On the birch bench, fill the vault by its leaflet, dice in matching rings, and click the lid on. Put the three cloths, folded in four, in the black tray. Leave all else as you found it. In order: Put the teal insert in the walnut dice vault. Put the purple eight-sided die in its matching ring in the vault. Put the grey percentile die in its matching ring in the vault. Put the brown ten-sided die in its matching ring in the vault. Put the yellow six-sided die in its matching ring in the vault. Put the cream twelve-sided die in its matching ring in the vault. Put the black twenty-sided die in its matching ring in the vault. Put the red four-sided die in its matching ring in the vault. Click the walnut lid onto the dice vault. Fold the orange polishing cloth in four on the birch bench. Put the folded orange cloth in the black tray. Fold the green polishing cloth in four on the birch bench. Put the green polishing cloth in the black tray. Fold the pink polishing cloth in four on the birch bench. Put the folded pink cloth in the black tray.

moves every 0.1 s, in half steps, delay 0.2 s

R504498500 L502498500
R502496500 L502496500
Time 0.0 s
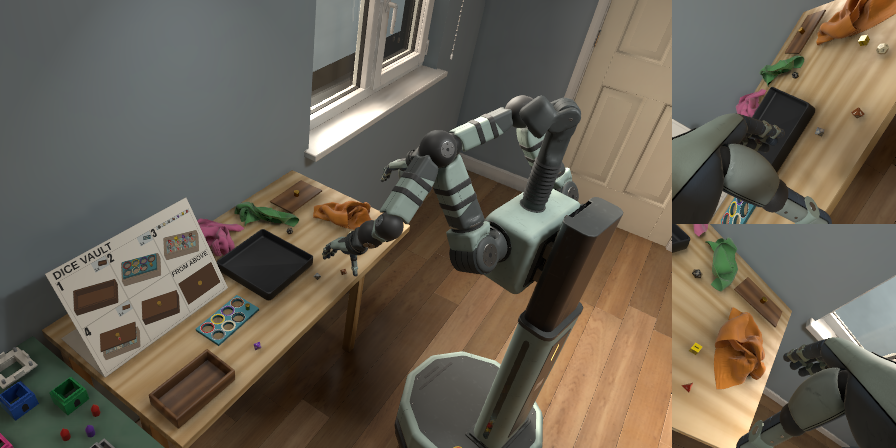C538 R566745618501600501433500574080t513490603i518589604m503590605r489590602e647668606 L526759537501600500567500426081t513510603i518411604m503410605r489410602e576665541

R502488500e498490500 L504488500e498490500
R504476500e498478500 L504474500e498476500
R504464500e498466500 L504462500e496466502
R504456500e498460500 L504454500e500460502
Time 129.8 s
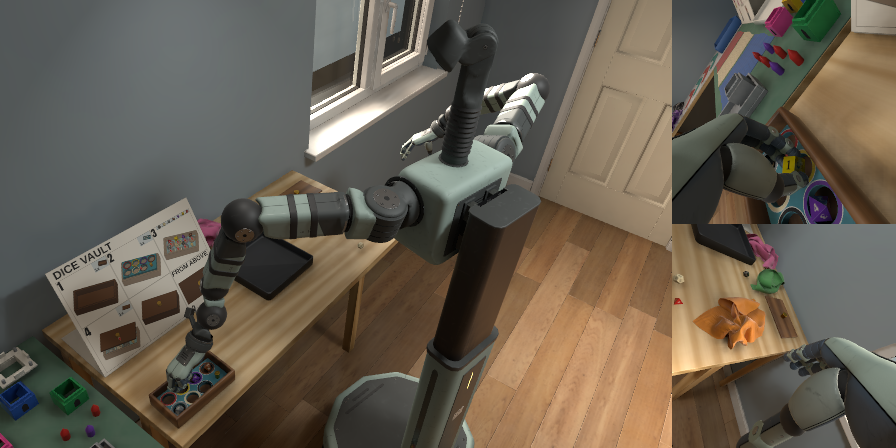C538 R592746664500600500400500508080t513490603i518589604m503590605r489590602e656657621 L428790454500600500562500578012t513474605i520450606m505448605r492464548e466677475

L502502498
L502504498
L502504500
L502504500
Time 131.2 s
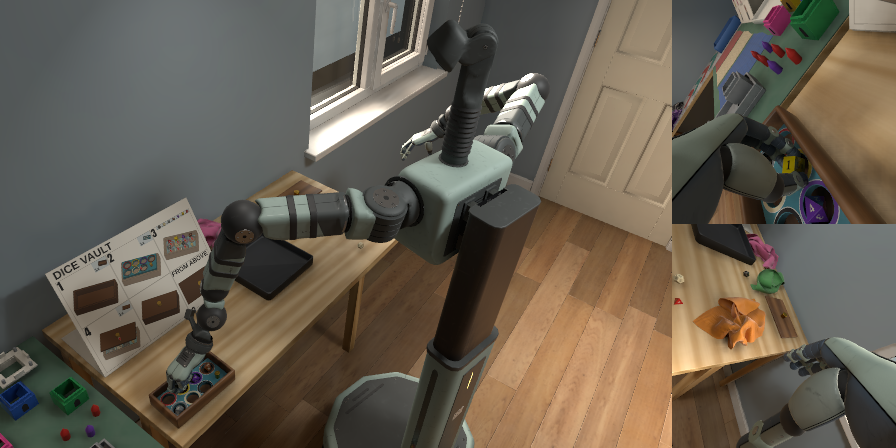C538 R593746664500600500400500508080t513490603i518589604m503590605r489590602e656657621 L428792455500600500562500578013t512474605i520449606m505448605r492464548e466679475

L502498500t500501500i500499500m500499500
Lt500501500i500499500m500499500
Lt500503500i500497500m500497500
Li500497500m500496500
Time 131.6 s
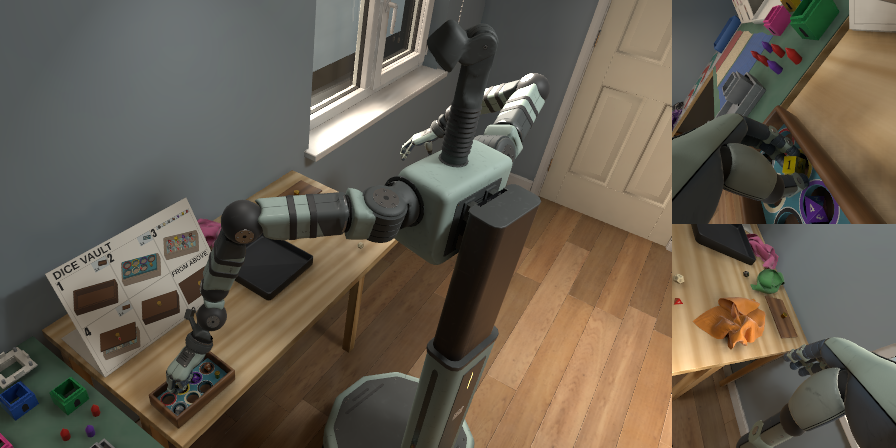C538 R592746664500600500400500508080t513490603i518589604m503590605r489590602e656657621 L428792455500600500562500578016t512476605i520448606m505447605r492464548e466678475

Li500496500m500498500r500501501
Lt501500500i500498500r500501504
Lt501499499i500499499r500502505
Lr500501505
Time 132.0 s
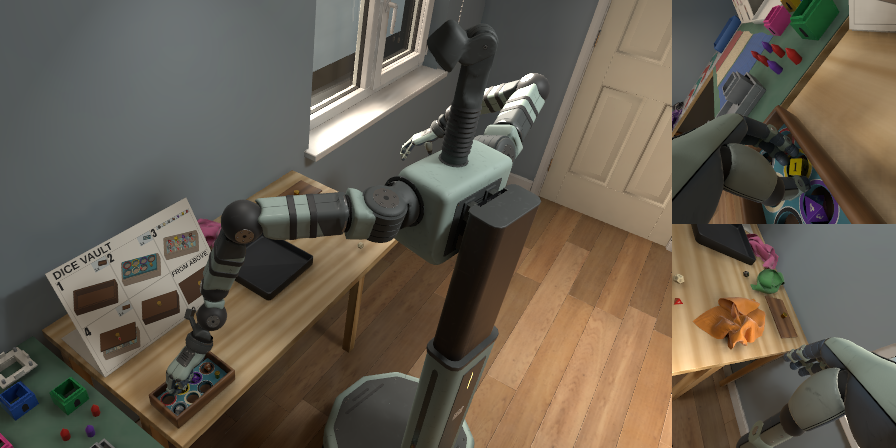C538 R592746664500600500400500508080t513490603i518589604m503590605r489590602e656657621 L428792455500600500562500578022t512478605i520444606m505444605r492464548e466678475

Lr500501504
hold
Li500501500
hold
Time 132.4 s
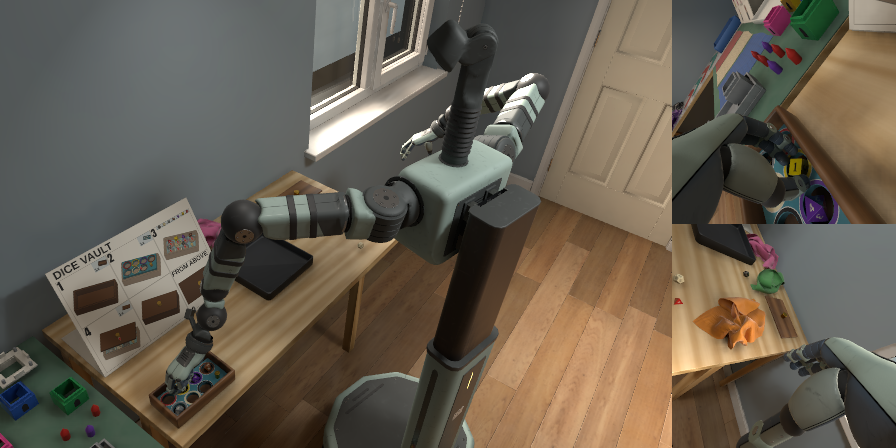C538 R592746664500600500400500508080t513490603i518589604m503590605r489590602e656657621 L428792455500600500562500578021t513477604i520444605m505444605r492466554e466678475

hold
L500488498
L500476498
L502464500
L504458500
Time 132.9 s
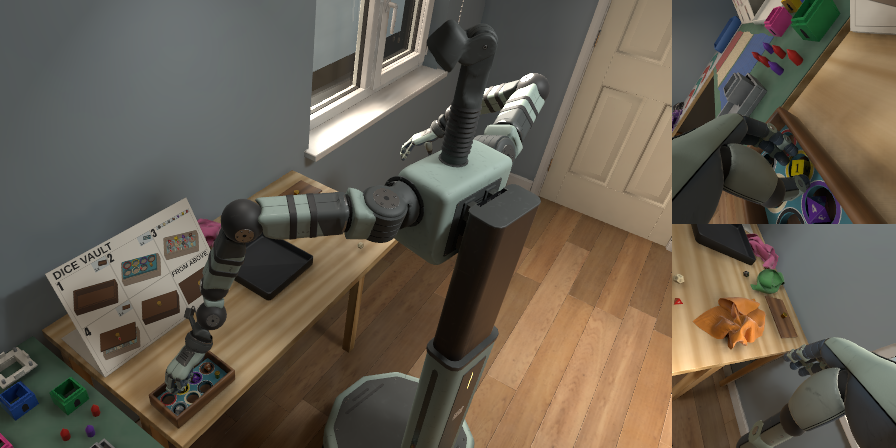C538 R592746664500600500400500508080t513490603i518589604m503590605r489590602e656657621 L428790455500600500562500578021t513477604i520445605m505444605r492466555e466678475

L502462498
L502474498
L502486498
hold
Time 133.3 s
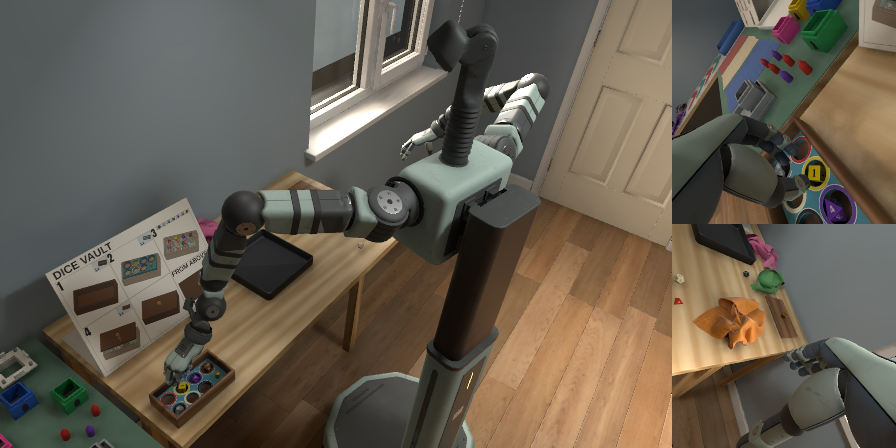C538 R593746664500600500400500508080t513490603i518589604m503590605r489590602e656657621 L428783455500600500562500578021t513477604i520445605m505444605r492466555e467671472

hold
hold
L515498515500508500500t500504500i500495500m500496500
L527498533500516500500t500508500i500492500m500493500
L542498552500524500500t500508500i500491500m500492500
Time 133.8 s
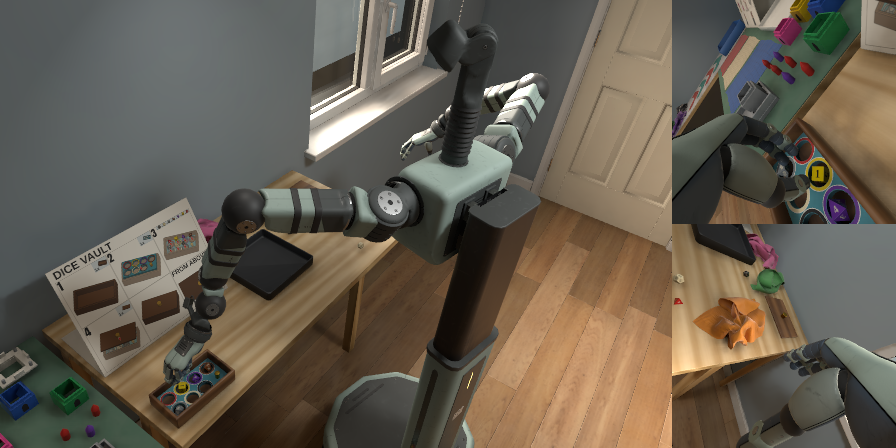C538 R592746664500600500400500508080t513490603i518589604m503590605r489590602e656657621 L428782454500600500562500578021t513477604i520445605m505444605r492466555e467669472

L553498564500530500500
L557498570500532500500
L557498570500534500500
L557498568500534500500
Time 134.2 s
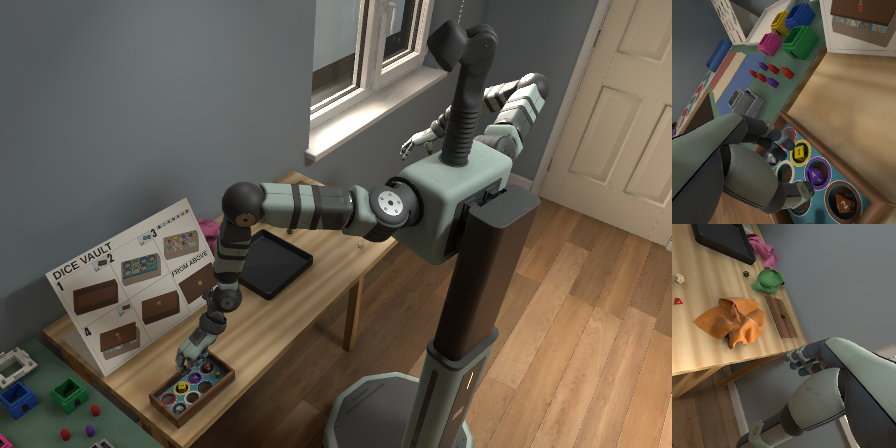C538 R592746664500600500400500508080t513490603i518589604m503590605r489590602e656657621 L436781465500600500574500567037t513485604i520436605m505436605r492466555e467666476

L557498568500534500500e495502534
L557498568500532500500e496506536
L557498570500532500500
L555498570500534500500
